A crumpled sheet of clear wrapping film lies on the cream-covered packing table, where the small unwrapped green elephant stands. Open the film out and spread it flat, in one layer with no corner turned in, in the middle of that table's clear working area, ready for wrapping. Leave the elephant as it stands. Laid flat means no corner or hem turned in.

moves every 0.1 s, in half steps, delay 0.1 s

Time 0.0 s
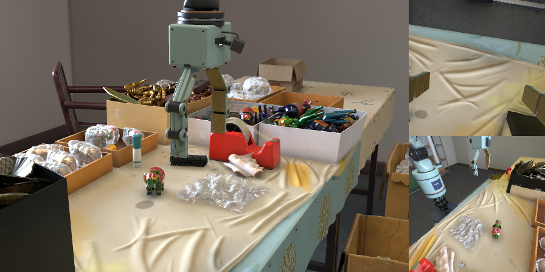C515 R502577525500600500459500409176e587414500

hold
R502502514500504500500
R507506534500510500500
R511514562500516500500
R514518582500522500500
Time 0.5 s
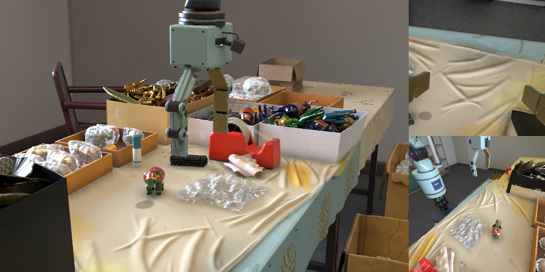C515 R503578530500600500455500411176e587415501

R516520596500526500500
R516520600500526500500
R518520602502526500500
R518522604502526500500
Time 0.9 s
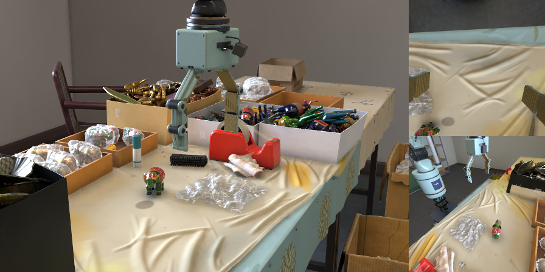C515 R506582549500600499440499420176e586418512

R518522602504528500500
R518520602504528500500
R518522602504526500500
R518522604504526500500
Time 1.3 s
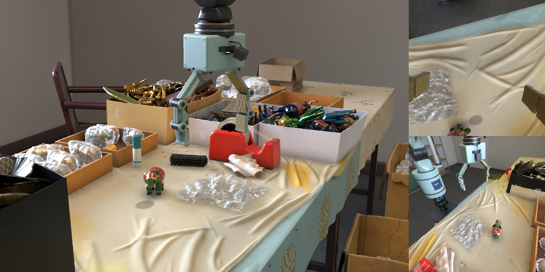C515 R510586570500600499425499434176e586423525

R516522602504526500500
R516520602504528500500
R516522602504528500500
R518522602504526500500
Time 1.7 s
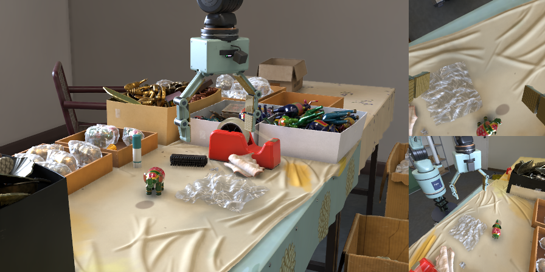C515 R514591591501600498413500450176e586429538

R518520600504526502500
R516520598504526502500
R514518588504522500500
R512516568504518500500
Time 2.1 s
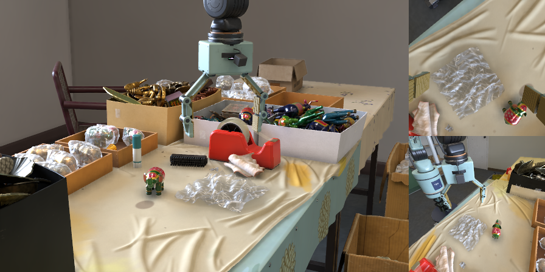C515 R518595612500600499406500467176e587436550

R507508542504512500500
R502502518
hold
hold
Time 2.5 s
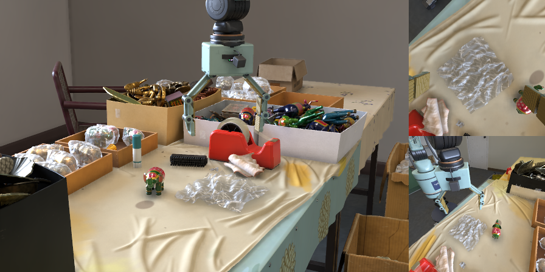C515 R519597620500600499403500474176e587440556

hold
hold
R488516500500500500487
R476534501500500500466
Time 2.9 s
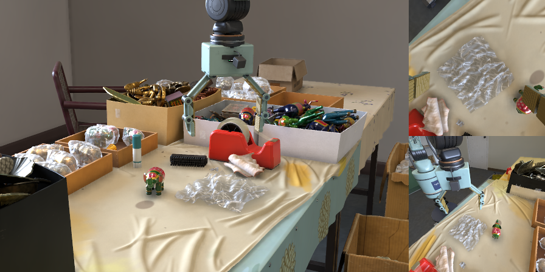C515 R519597619500600500403500474176e587440556

R464552503
R460558503500500500460
R456562503502502502460
R454566503502502502460
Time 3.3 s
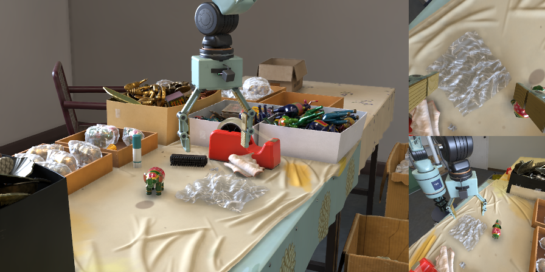C515 R511607620501600499403501474143e581448558

R458562503502502502464
R462564505502500502470
R474568503
R484564502502500504493
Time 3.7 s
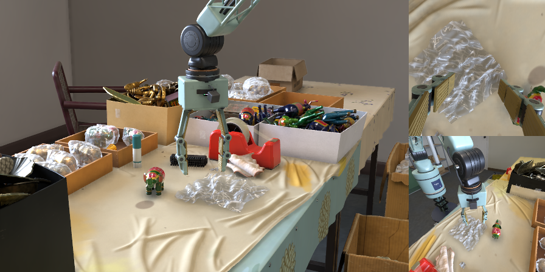C515 R503621621501600500403501475091e572459562

R494564500
R500558500
R500544500500500502500
R500530500
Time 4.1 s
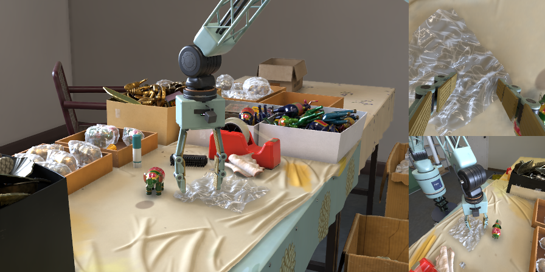C515 R502633621501600500403501475086e568468564

R500522500
R500518500
R500512500
R500510500500500500497
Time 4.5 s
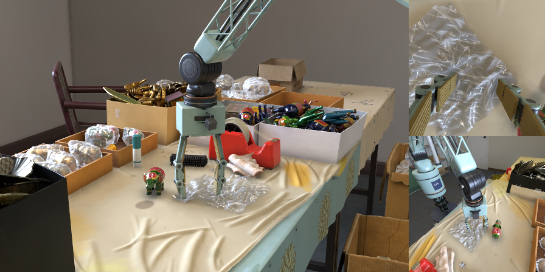C515 R502637621500600500403500475086e567471566

R500510500500500500508
hold
hold
hold
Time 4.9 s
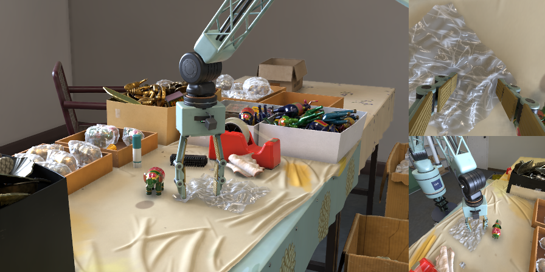C515 R502637621500600500403500475084e567471566

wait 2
R496508482500498500500
R487506462500496500500
R479506438500494500500
R472506427500494500500
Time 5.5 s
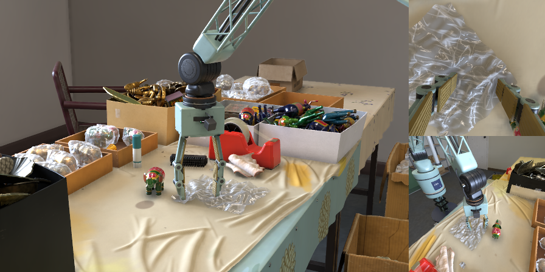C515 R501637618500600500403500474084e566470564

R470506417500492500500
R470506415500492500500
R470506413498490500500
R470506413498490500500
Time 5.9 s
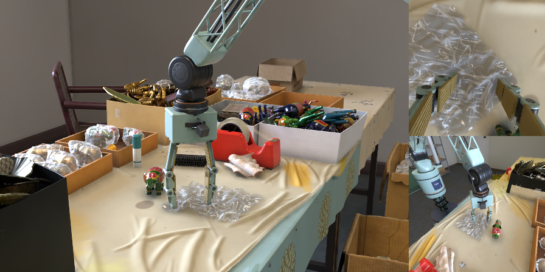C515 R495637602500600501405500469084e561466554

R470506413498492500500
R468506413498492500500
R468506415498492500500
R470506413498490500500
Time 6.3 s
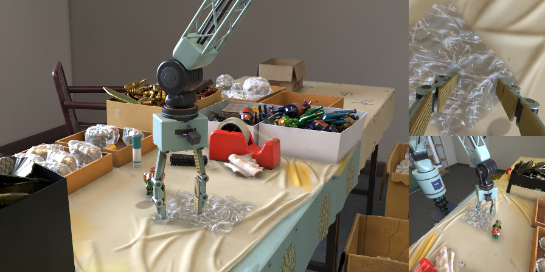C515 R488637585500600501407500463084e556464544

R466506415498490500500
R458506421498492500500
R441506441498492500500
R427506462498490500500
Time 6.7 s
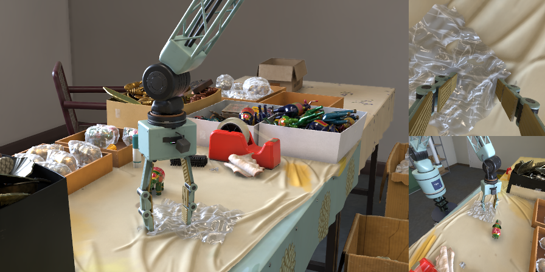C515 R481637569500600501409500458084e551463534

R418506490498490500500
R418504508498490502500
R432504518
R448504515500494502500
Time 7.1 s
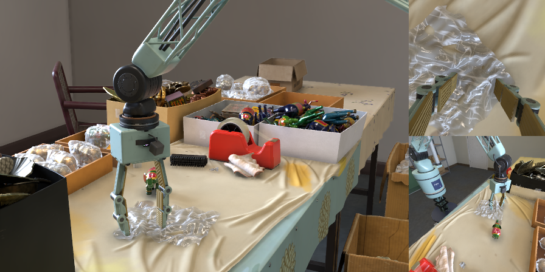C515 R466637565501600500413501452083e544472530

R470504509
hold
hold
hold
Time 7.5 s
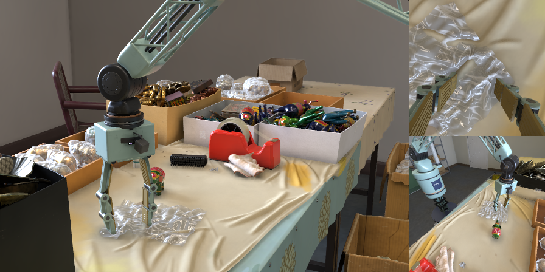C515 R459637567501600500414501449083e541477531

R500504500500500502500
hold
R498506500500500500526
R496510498500500500500
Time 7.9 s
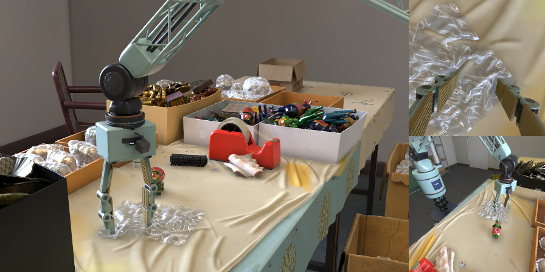C515 R459637567500600500414500449084e542476531

R492514496500500502540
R492514494500500502533
R492514494500500500537
R492514496
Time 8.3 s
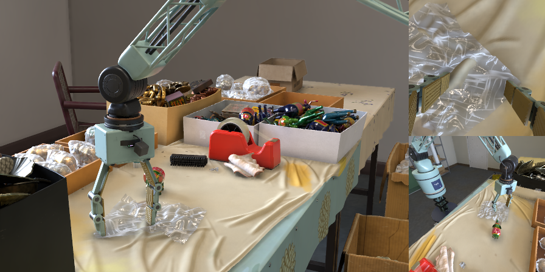C515 R458638566499600500414500450124e541477531

R492514496500500500527
R492512496
R494514494500500502520
R494516494
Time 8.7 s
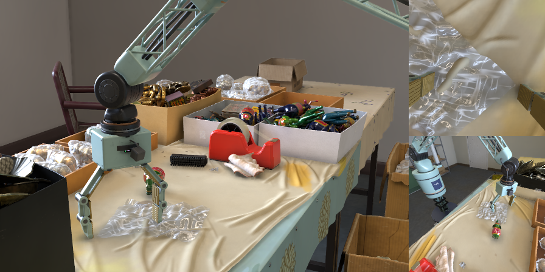C515 R456641565500600500414500450165e539480530

R494500496500500500494
R496470498
R508446506500500500462
R528436517
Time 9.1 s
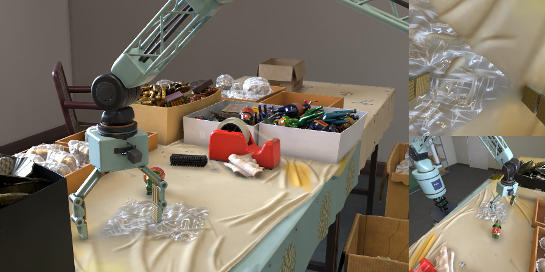C515 R455641565500600500414501450172e539481529

R547454529500500500460
R563474537500500498463
R571488542498500498460
R575496546498500498469
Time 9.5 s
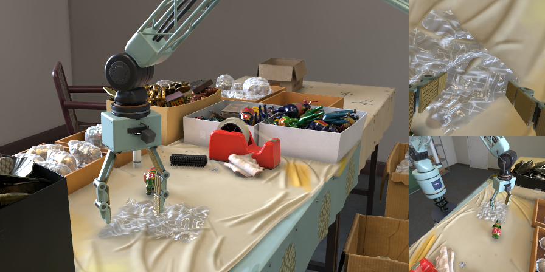C515 R464631569500600501414500450116e546470532

R575500544
R573500542
R565504538
R557512533
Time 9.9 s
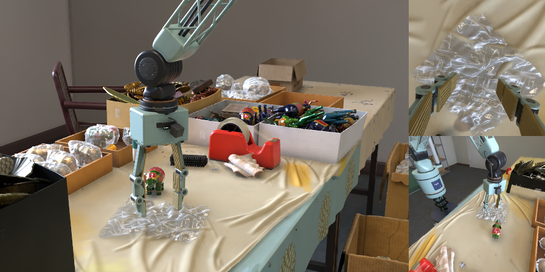C515 R479630579499600500414499450085e554463539

R539522523
R518528512
R504528502
R500526498
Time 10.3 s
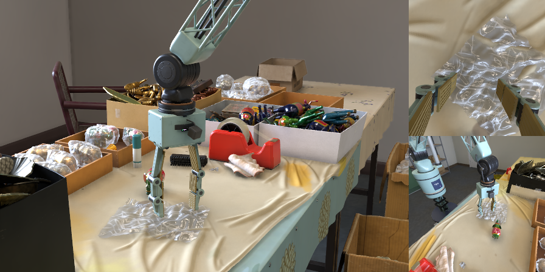C515 R487634584500600500414499450085e557462543

R502518500502500500526
R504512502
R506514504500500500540
R508518506500500498540
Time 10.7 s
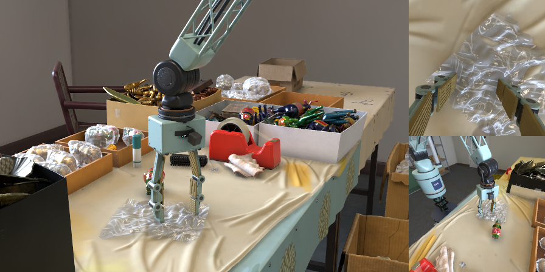C515 R488637584500600500414500450087e555464544

R508516504500500498540
R508514504500500500531
R508514504500500500535
R508514506
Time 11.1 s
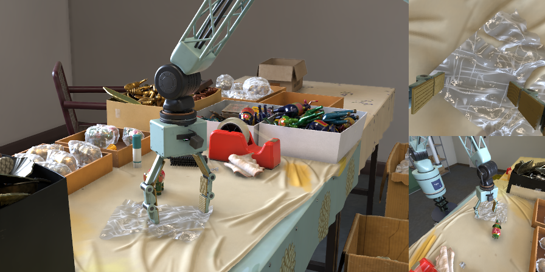C515 R489639585501600500414500449142e555466545

R508514504500500500519
R508514504
R506514504
hold
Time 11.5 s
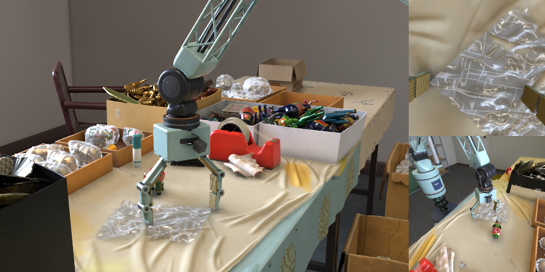C515 R491642585500600500414500449175e555467546

hold
hold
hold
hold
R500480500502500498490
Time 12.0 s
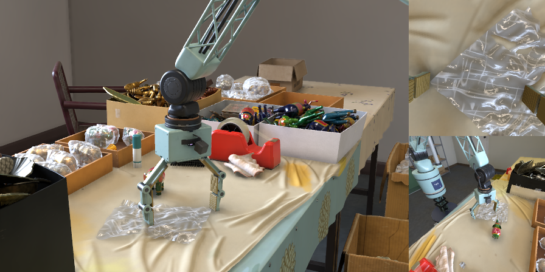C515 R491643586500600500414499449176e555467547

R500456498502498498490
R496438480500484498490
R491444460498470500460
R487464442498462498460
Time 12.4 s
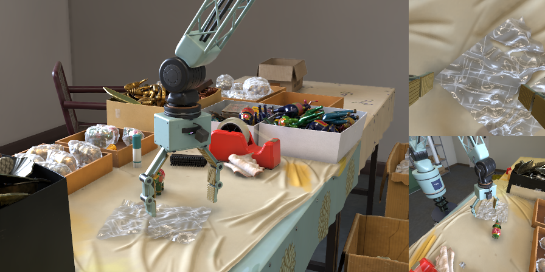C515 R491634583500600500418500443162e558462544

R486480434500460498460
R482496428500460498460
R484500432500458500460
R489498458498442500471
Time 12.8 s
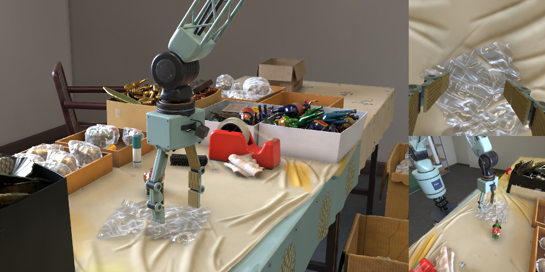C515 R488630570500600500437501422106e556457535

R496500486498424500500
R500500500498416500500
R500502500498418500500
R500502500498418500500
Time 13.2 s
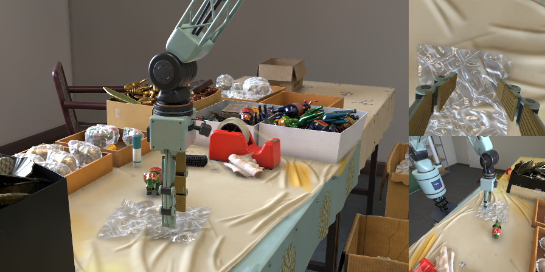C515 R487630566500600500486500401085e555456532

R500500502498418500500
R500498500500418500500
R496504488500428500500
R493514468500444500500
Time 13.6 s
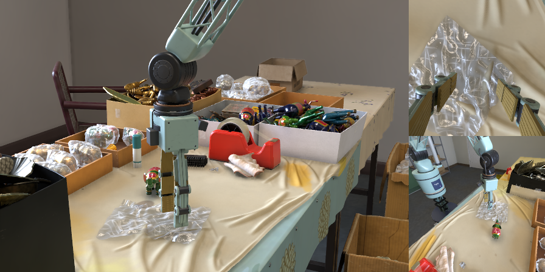C515 R487630566500600500544500410085e555456532

R493522468500466500500
R496528482
R500528498
R500526500500502500526
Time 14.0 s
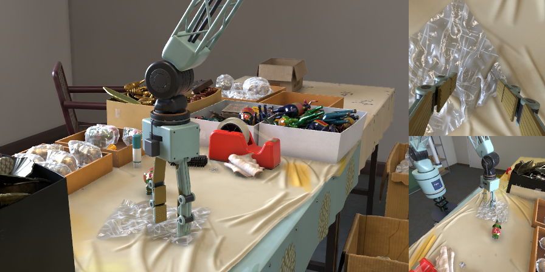C515 R485635561501600500562500421085e553458530

R502516498
R504512494500500500540
R506512494498500500534
R506512492498500500538
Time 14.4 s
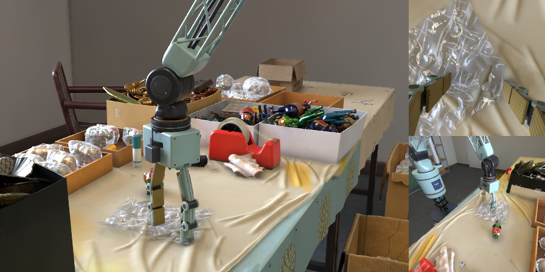C515 R486638561501600500561500421116e551460530

R506512494
R506510492500500500527
R506510494
R504510494500500500520
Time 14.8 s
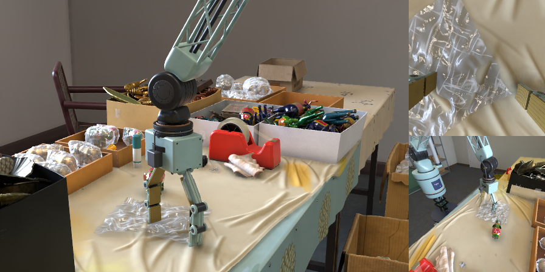C515 R487640559500600499561499421163e551461530

R504514494
R506516492500500500495
R506498494
R504466496500500500462
